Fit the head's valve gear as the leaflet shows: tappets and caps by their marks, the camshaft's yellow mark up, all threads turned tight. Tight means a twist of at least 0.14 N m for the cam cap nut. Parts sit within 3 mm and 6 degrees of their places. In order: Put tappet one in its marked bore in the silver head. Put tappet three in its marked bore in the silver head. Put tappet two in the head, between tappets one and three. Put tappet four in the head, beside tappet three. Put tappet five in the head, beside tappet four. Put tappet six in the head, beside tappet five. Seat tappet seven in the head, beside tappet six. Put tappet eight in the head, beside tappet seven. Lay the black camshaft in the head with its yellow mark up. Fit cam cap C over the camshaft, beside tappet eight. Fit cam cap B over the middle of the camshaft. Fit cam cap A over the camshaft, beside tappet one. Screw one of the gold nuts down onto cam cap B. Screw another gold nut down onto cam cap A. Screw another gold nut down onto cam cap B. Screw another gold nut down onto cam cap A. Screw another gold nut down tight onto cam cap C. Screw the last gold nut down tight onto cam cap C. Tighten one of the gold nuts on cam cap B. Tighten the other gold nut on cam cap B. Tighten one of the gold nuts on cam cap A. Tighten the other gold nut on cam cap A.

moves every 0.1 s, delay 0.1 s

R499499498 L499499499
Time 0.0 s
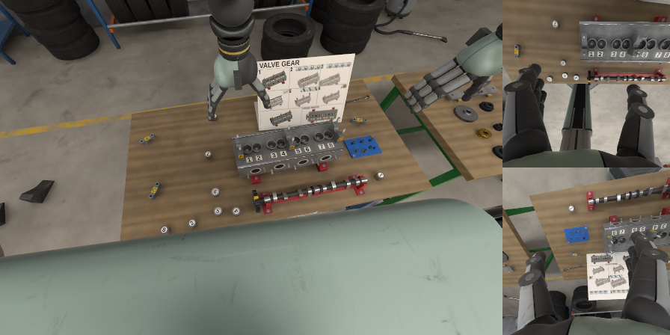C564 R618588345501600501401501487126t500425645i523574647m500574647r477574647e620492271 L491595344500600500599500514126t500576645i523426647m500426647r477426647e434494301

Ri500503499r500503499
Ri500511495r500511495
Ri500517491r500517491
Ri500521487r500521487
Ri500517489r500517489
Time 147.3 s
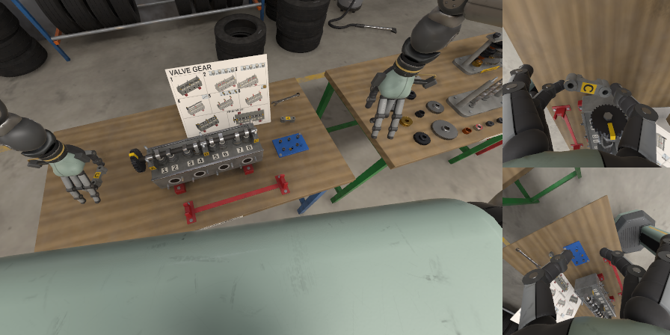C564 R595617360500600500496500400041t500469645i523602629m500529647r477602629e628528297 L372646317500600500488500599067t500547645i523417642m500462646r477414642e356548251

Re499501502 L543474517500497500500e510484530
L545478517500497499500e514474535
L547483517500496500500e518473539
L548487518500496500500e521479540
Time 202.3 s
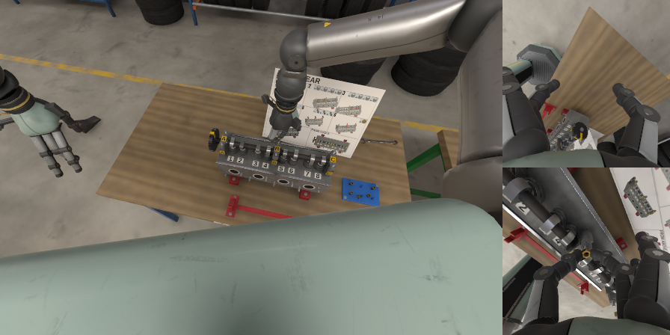C564 R525641352500600500573500569008t500486645i523579645m500512646r477581644e586536330 L373616329500600500469500595083t500552645i523398630m500451646r477398629e361528259

R501504499
R501504499
R501505499
R501505499
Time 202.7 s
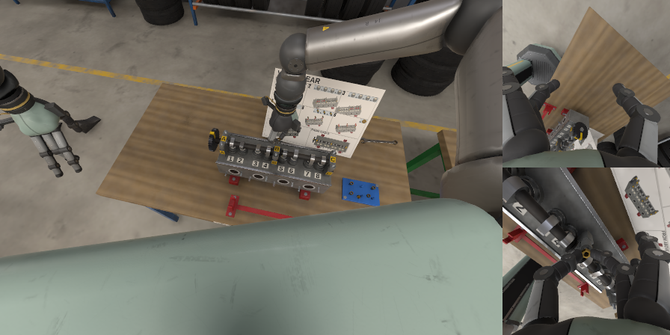C564 R525643352500600500573500569008t500486645i523579645m500512646r477581644e586537330 L373616329500600500469500595083t500552645i523398630m500451646r477398629e361528259

R501503499
R501501499
hold
hold
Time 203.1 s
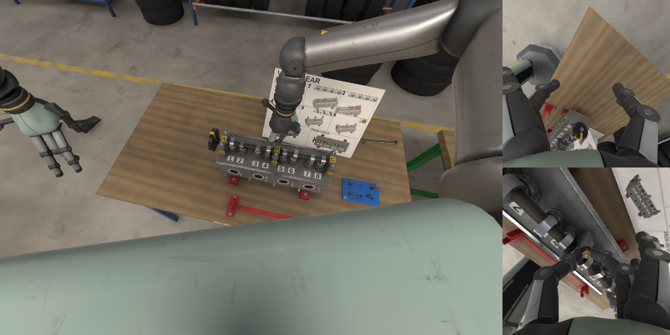C564 R525645352501600500573500569008t500486645i523579645m500512646r477581644e586538330 L373616329500600500469500595083t500552645i523398630m500451646r477398629e361528259

hold
R500500499500508500500
R499500499500518500500
R499500498500532500500
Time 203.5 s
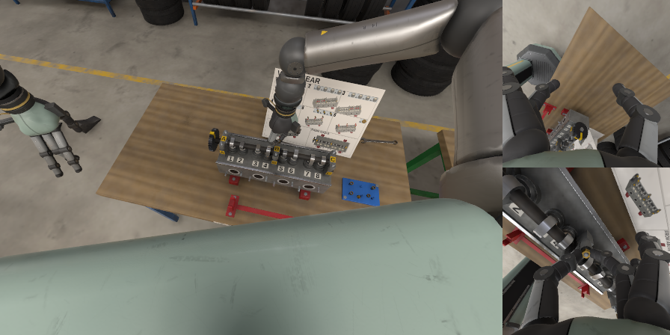C564 R525645352501600500576499565008t500486645i523579645m500512646r477581644e586539330 L373616329500600500469500595083t500552645i523398630m500451646r477398629e361528259

R500500498500545500500e502507500
R500500499500551500500
R500500499501552500500
R500500499501552500500
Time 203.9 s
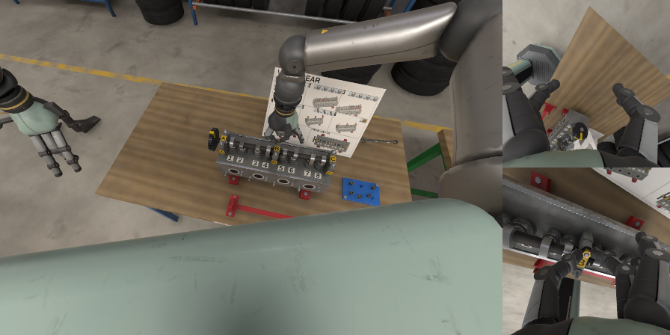C564 R524644352501600500600499502008t500487645i523579645m500513646r477581644e587542330 L373615329500600500469500595083t500552645i523398630m500451646r477398629e361527259

R500500498500553500500e502507501
R500500499500553500500e497499501
R500500499501552500500
R500499498501552500500e500502500
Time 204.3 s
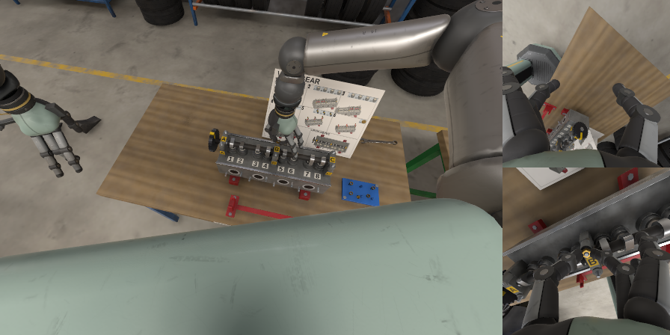C564 R524646352501600500579499438008t500486645i523579645m500513646r477581644e587545330 L373617329500600500469500595083t500552645i523398630m500451646r477398629e361528259

R500500499500552500500e498497501
R500500499500551500500
R500499499501552500500
R501499499501552500500e498499501 Le501499502
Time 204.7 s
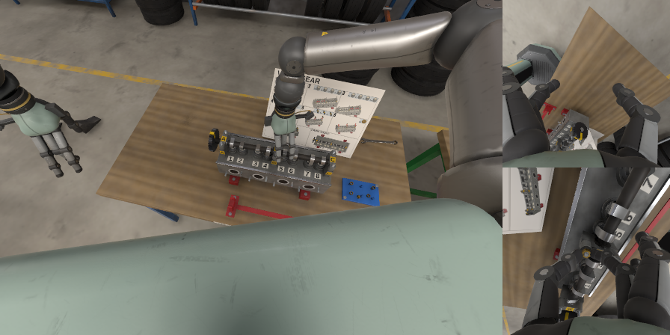C564 R524645352501600500512500401008t500486645i523579645m500512646r477581644e587544330 L373616329500600500469500595083t500552645i523398630m500451646r477398629e361528259

R501499499500552500500
R500500499500551500500e499503501 Le501499502
R500500498501552500500e499496501
R501499498501552500500
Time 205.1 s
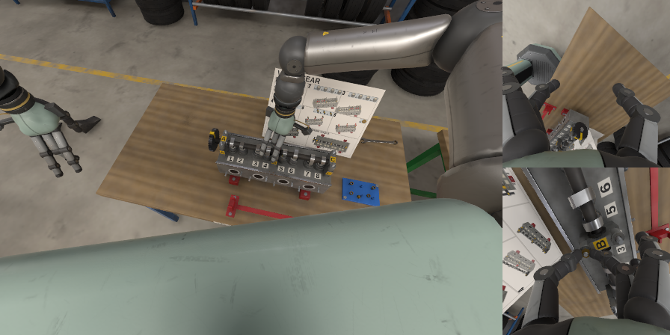C564 R524645352500600500431500427008t500485645i523579645m500512646r477581644e588544330 L373616329500600500469500595083t500552645i523398630m500451646r477398629e361527259

R501499499500552500500e500505500
R501500499500552500500e497499501 Le502499503
R500499498500552500500
R500499498500552500500e499504500
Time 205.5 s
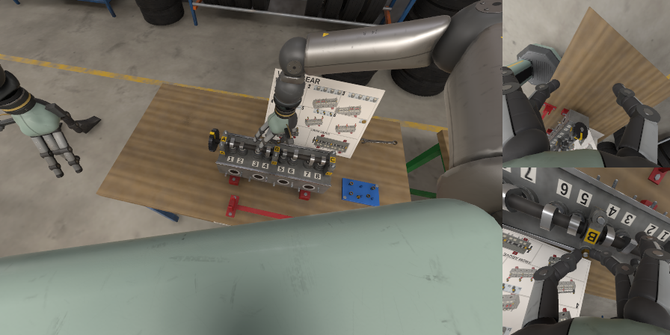C564 R524645352500600500401500486008t500485645i523579645m500511646r477581644e588544330 L373616329500600500469500595083t500552645i523398630m500451646r477398629e361527259

R501499499500552500500e498496501
R501499498500551500500i500499501m500493497r500499500 Le500503503
R500500498501552500500e500505500
R500499498501552500500
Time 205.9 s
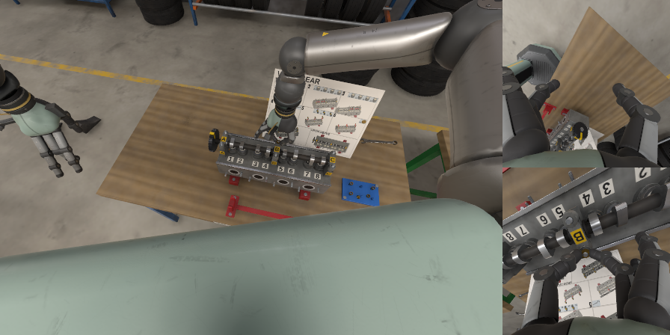C564 R524645352500600500420500560008t500485645i523579645m500511646r477580644e588544330 L373616329500600500469500595083t500552645i523398630m500451646r477398629e361527259

R500499498500550500500t500505498m500494498r500499500
R500499499500538500500t500502499m500498499r500500501 L501499499500501500500
R500499499500524500500t500499500i500501499m500499500r500501500 L501499499
R501499499500512500500t500499500m500501500
